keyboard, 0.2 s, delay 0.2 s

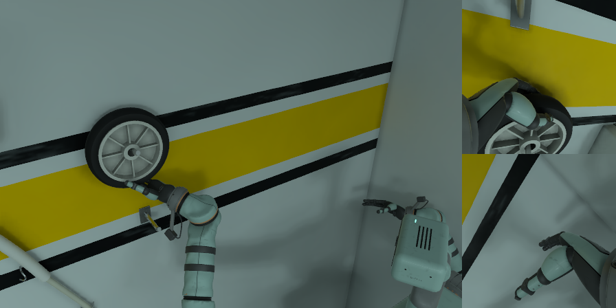R 522 864 1210, -99 -9 -15, -17 25 95, 81, tips 13 -10 103, 18 89 104, 3 90 105. L -251 514 829, -80 -54 -25, 39 -15 -91, 37, tips 14 -20 104, 18 -69 105, 4 -69 105. Camera 2251, 0 47 88, 100 0 0

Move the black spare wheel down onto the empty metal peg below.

L> d1 r1 x15 thumb 1 -5 -4 index 0 4 -2 middle 0 3 -1
